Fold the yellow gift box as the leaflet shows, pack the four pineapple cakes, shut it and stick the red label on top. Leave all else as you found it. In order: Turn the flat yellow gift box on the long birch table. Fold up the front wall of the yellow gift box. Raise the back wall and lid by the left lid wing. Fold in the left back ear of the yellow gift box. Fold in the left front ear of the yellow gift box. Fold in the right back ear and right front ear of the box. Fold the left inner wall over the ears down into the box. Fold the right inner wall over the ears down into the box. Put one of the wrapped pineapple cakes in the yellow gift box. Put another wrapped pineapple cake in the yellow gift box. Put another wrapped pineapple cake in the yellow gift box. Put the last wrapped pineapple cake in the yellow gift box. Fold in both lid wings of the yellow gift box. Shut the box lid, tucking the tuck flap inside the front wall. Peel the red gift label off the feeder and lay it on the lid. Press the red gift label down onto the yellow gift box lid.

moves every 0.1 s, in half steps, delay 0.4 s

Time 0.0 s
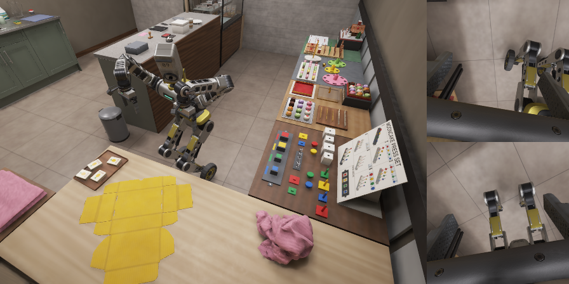C544 R378683514500600500424500565110e360641582 L463681471500600500424500565110e516644517

hold
R500496500 L500496500
R500488500e500488500 L500488500e500488500
R500476500e500474500 L500476500e500474500
R500462500e500462500 L500464500e500462500
R500454500e502458500 L500454500e498456500
R500448500e504456499 L500446500e496454501
R500452500e502458500 L500452500e498456500
R500458500e500458500 L500458500e500458500
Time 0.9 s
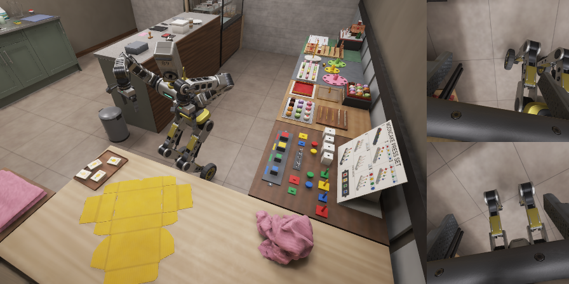C544 R378679514500600500424500565110e360639582 L463677471500600500424500565110e516642517

R500460500e500458500 L500460500e502458500
R500458500e500458500 L500458500e502458500
R500458500e500458500 L500458500e500458500
R500458500e500460500 L500458500e500458500
R500458500e500460500 L500458500e500458500
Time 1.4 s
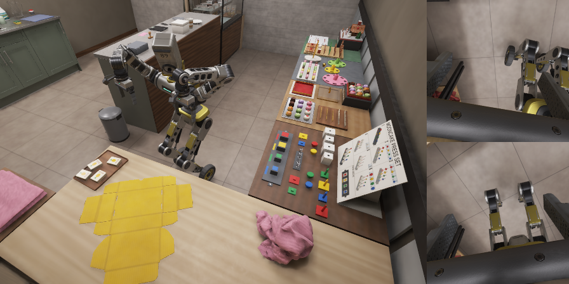C544 R378667514500600500424500565110e361627582 L463664471500600500424500565110e515630517

R500460500e500458500 L500460500e500458500
R500460500e500458500 L500458500e500458500
R500458500e500458500 L500458500e500458500
R500458500e500458500 L500458500e500458500
R500460500e498458500 L500462500e502460500
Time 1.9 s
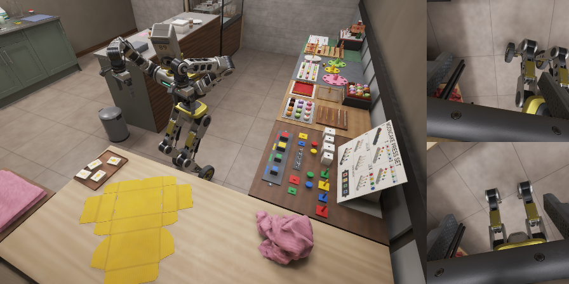C544 R378655514500600500424500565110e361616582 L463653471500600500424500565110e515619517

R500464500e498458500 L500466500e502460500
R500474500e496460501 L500472500e504464499
R500486500e496476501 L500484500e504478497
hold
hold
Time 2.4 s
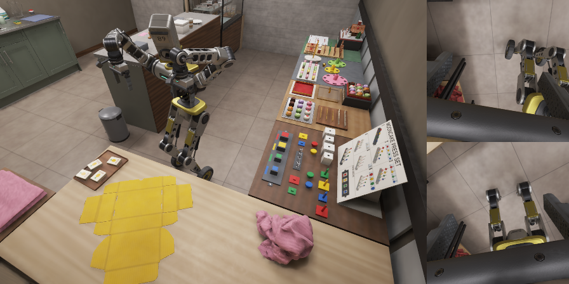C544 R378644514500600500424500565110e361605582 L463642471500600500424500565110e515607517

hold
hold
hold
B500500502
B500500507
B500500515
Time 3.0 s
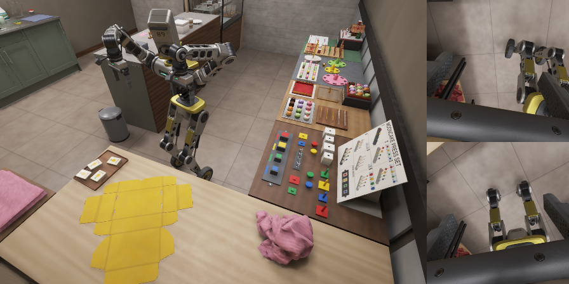C544 R378642514500600500424500565110e360600582 L463639471500600500424500565110e516603517

B500500524
B500500532
B500500540
R502500500 L502500502 B500500547
B500500554
B500500560
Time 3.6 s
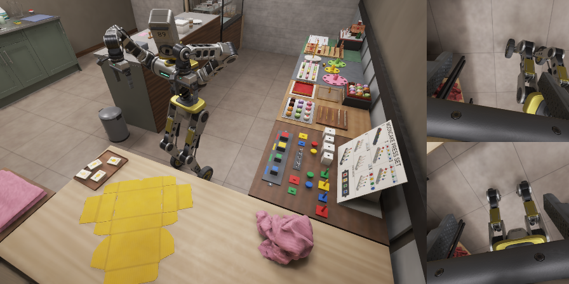C544 R382642511500600500422500562110e360600579 L468639472500600500422500562110e519603520

B500500565
B500500570
R502498500 B500500575
B500500579
L502500500 B500500581
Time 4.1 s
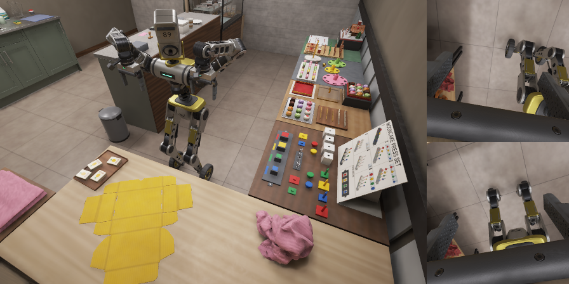C544 R398642502500600500412500547110e364600565 L490639479500600500412500547110e531603536

R500500500 B500500583
B500500584
B500500584
B500500584
B500500583
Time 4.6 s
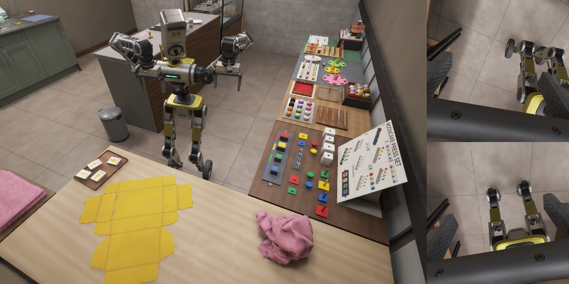C544 R425642494500600500402500520110e376600545 L520639498500600500402500520110e544603563

B500500580
B500500577
B500500574
B500500570
B500500564
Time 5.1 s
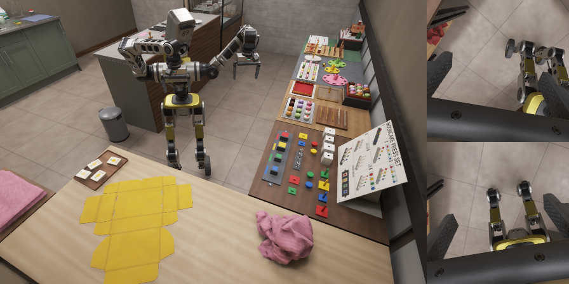C544 R457642494500600500401500489110e394600527 L546639527500600500401500489110e548603597

B500500558
R498500498 B500500551
B500500545
L498498498 B500500538
B500500530
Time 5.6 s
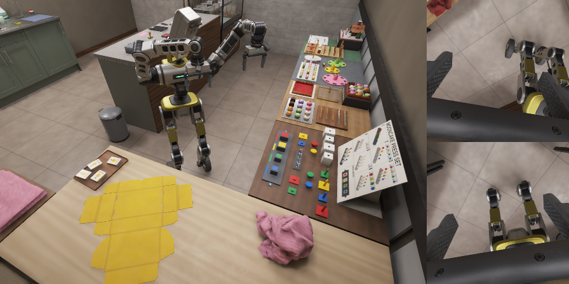C544 R480642501500600500406500465110e413600517 L559639555500600500406500465110e543603625

L500500498 B500500521
B500500513
R498500498 L500500498 B501500506
B506500502
B516500500
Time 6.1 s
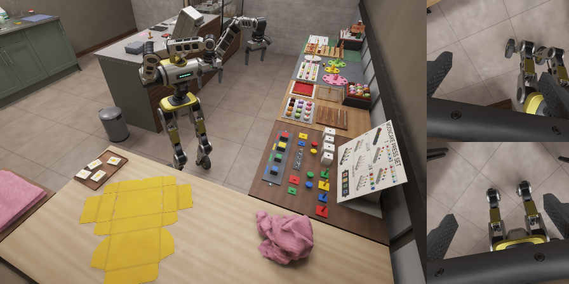C544 R496642509500600500414500449110e425600514 L564639577500600500414500449110e537603641

B527500501
B539500502
B548500502
B556500502
B562500503
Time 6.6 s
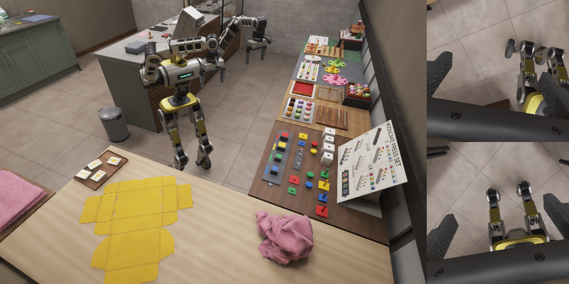C544 R499641509500600500415500447110e429600511 L565639577500600500415500447110e537603641

B566500503
B567500503
B566501503
B564501503
B560500503
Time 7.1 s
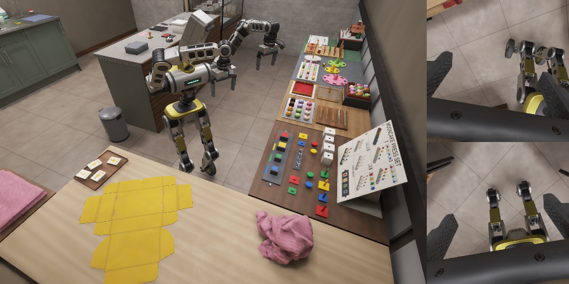C544 R514641487500600500416500446110e443600488 L580639556500600500416500446110e551603619

L500500500 B553500503
B545500502
B535500501
B525500501
B513500501
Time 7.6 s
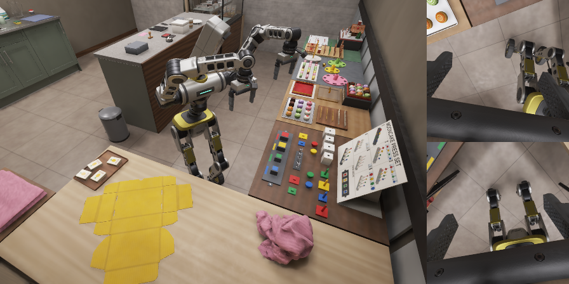C544 R534642458500600500416500445110e463600459 L599639528500600500416500445110e569603591

B504500498
B499500492
B499500482
B501500472
B502500463
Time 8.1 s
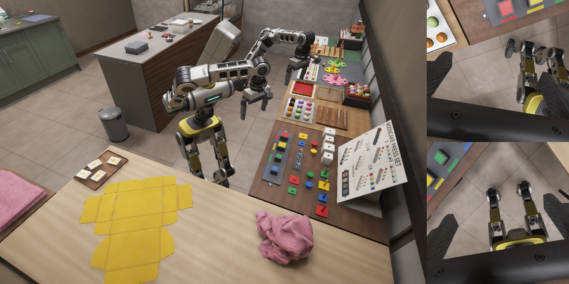C544 R544642444500600500417500445110e473600445 L609639514500600500417500445110e578603577

L500500498 B502500455
L500500498 B501500447
R498500498 B501500440
B502500433
B502500428
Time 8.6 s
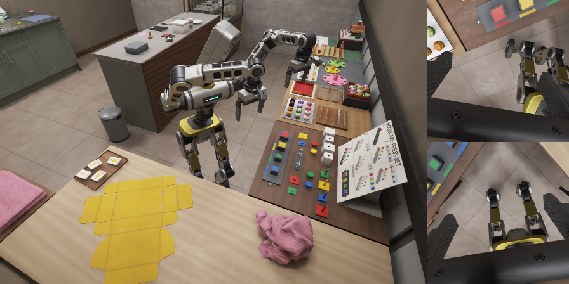C544 R538642440500600500413500451110e467600446 L607639505500600500413500451110e582603570

L500500498 B502500424
B502500421
B502500418
B502500417
B502499417
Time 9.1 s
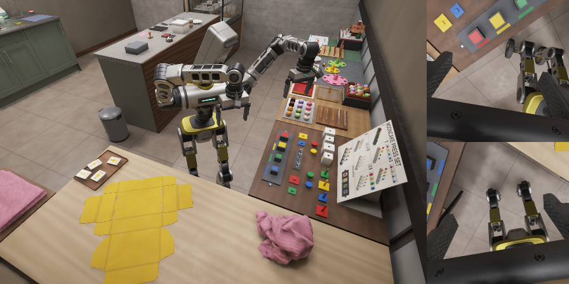C544 R517642429500600500404500472110e449600451 L600639476500600500404500473110e590602545

B502499418
B502500421
B501500425
B501500429
B501500434
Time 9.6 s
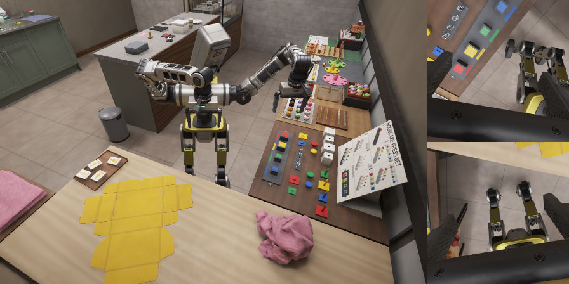C544 R487642423500600500400500503110e429600464 L580639443500600500400500503110e591602512

B502500441
B502500448
B501500456
L500500502 B500500465
R502500502 B500500474
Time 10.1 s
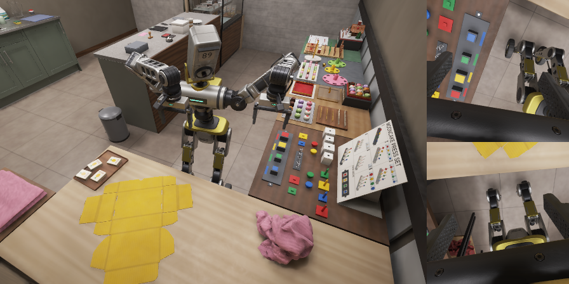C544 R459642425500600500404500530110e415600481 L554639419500600500405500530110e584602482

L502500502 B501500483
R504500497 L504500499
R502500498
hold
hold
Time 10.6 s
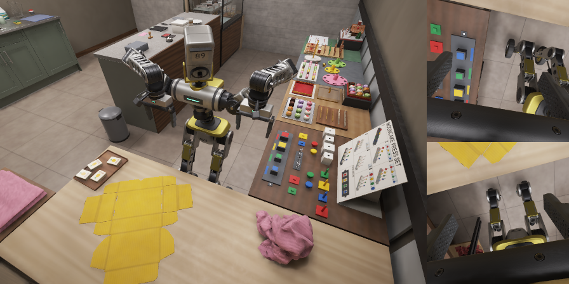C544 R444642430500600500410500544110e409600491 L537639410500600500410500544110e576602467

hold
R478516487500520476460 L456516513493508491460e498502490
R455530475501542453460 L413532528483514484460e491500479
R438540467501556441460 L396540537475516486460e491500479
R444542466502558437460 L407540541472516492460e490498485
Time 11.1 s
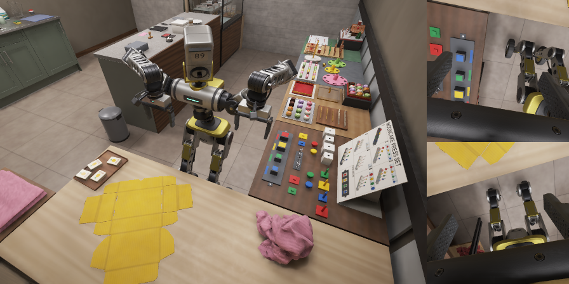C544 R444642430500600500411500545110e409600492 L536639409500600500411500545110e576603466

R456544466504562435460 L424540546472512500460e498504488
R458548464505564430470 L435540547473508508464e504504499
R465550461505570426500 L448538543475500518500e518510511
R476548461504574424500 L463534536478492528500
R490544461504578422500 L479530524487480543500
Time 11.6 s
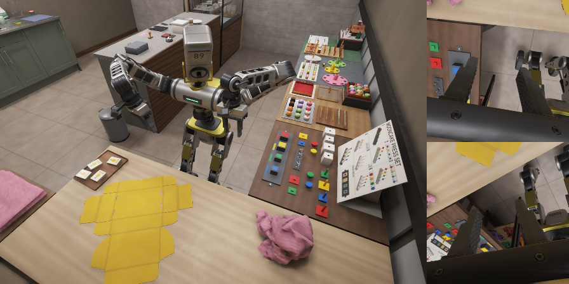C544 R433649424538592494439530573030e389609495 L517646416509598483417516553036e574602463

R498542462504582424500 L491528507496468553500
R502540471509586432500 L496526490512458561500e566586498
R502540486513586439500 L497524480523454565500e565606486
R494540501519582452500 L489526471534456563500e550612468
R484544515525576464500e509466507 L480530465542462560500e532614457
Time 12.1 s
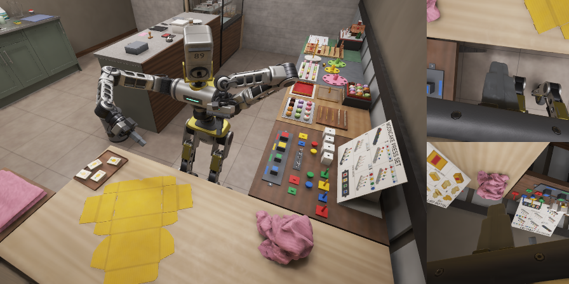C544 R425662414574552458522541589000e366629507 L505656426491592462412510546000e580607465

R477544522528568471500 L472532464543466552500e517606455
R469544523527558479500 L463534469540474538500e499570456
R463538522526550486500 L457536474537482527500
R461536522526546488500e517474489 L454538477536484521500
R463534520526544486500e505496491 L452538479533484517500
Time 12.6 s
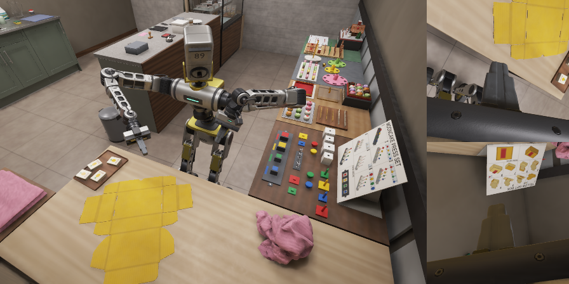C544 R425672411548529417585505552000e362633514 L503662421457585471410458509000e594634459

R457532513526542484500e499510492 L449540482528486510500
R453530508525542482500e504502489 L445542484525488504500
R450528506525544480500 L441544485526490500500
R441530495530554469500 L434554482526484496500
R422536482533570452500 L422566480524478488500
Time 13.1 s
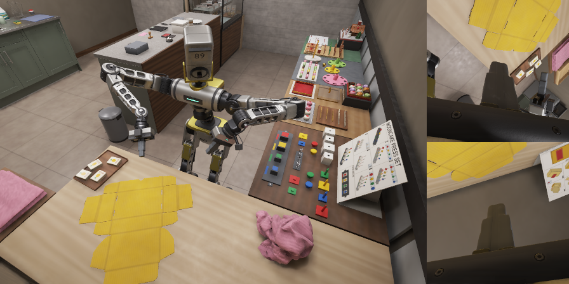C544 R415684418508547412598480498000e365627512 L491673413436576490430436468000e591637451

R414536469531580438500 L420568480522474484500e377446437
R413534459526582431500 L428564479516470483500e384468446
R418530454519582426500 L440554477508466485500e395476462
R420528454512582423500 L448544478504464485500e397474476
R416530457508584422500 L452536479500464488500e414490479
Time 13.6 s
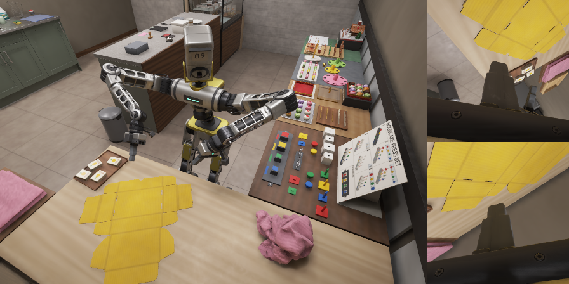C544 R400692417485570430576463447000e367626509 L475687409438579499435448444000e571620437

R417530461506582422500 L456532479498464490500e443520471
R443522473503558445500 L471520482499474496500e472528474
R476508488500526476500 L488506490e492514489
L498498500498496500500e500502498
R498498500
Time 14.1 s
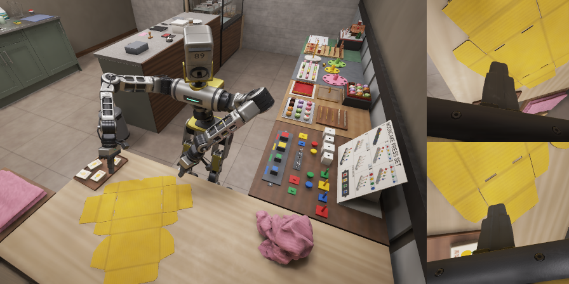C544 R380700407494587451496451413000e366636502 L460700403450586491448462424000e544614427

hold
hold
Le509514494
Le522532486
Le529548481
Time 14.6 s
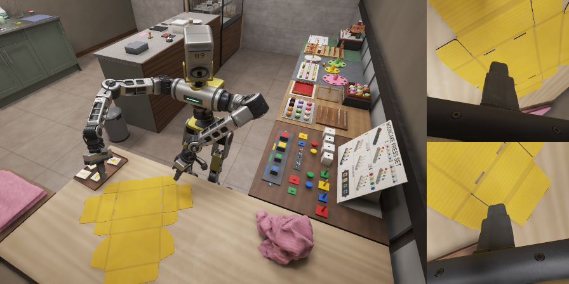C544 R370703402507588453452461421000e366642499 L455703401455587482459462417000e540617424

Le529554479
Le527556481
Le524556484
L500502500e520552487
Le511534492
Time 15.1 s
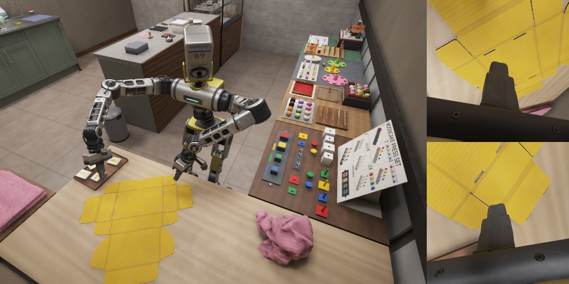C544 R370703402507588453452461421000e366642499 L455703401455587482459462417000e544623421

L500500500
hold
hold
hold
L504500497
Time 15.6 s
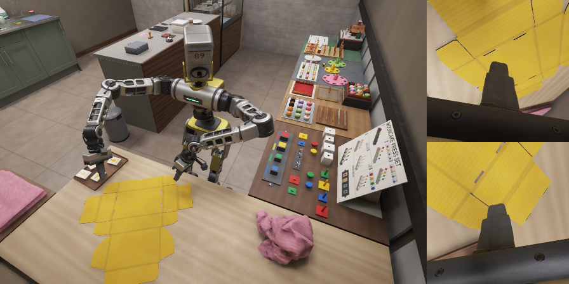C544 R370703402507588453452461421000e366642499 L455703400455587482459462417000e549636417

L509498493
L518496487498498500500
L525492482496498499500e518490509
L533490479496498499500e525482514
L539488476496496501500e531482517
L546486472496494501500e536484521
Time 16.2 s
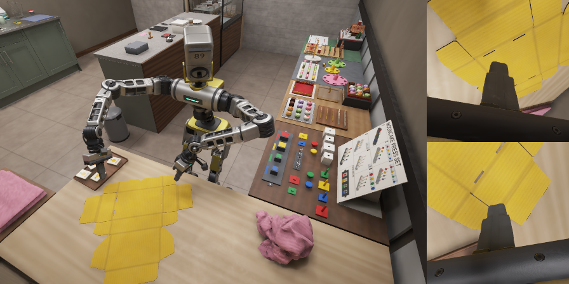C544 R370703402507588453452461421000e366642499 L456703400455587482459462417000e550636418

L554484469496494503500e543484526
L558484471496494503500e549486531
L562484472497492505500e550492533
L563482474497492507500e554496536
L563482478498494511500e555500540
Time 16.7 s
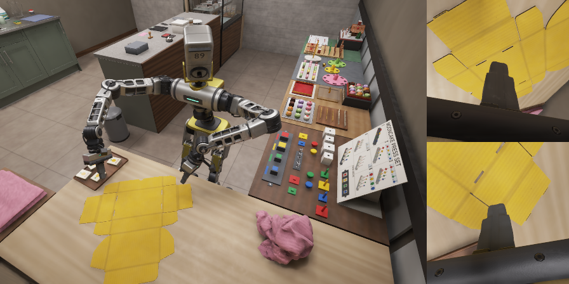C544 R370703402507588453452461421000e366642499 L464701395455587478462460417000e558633422

L562484484498494512500e558508544
L557488489498492514500e558518544
L550490494499494518500e553526542
L542492497499496520500e551532542
L535496503500496522500e547540541
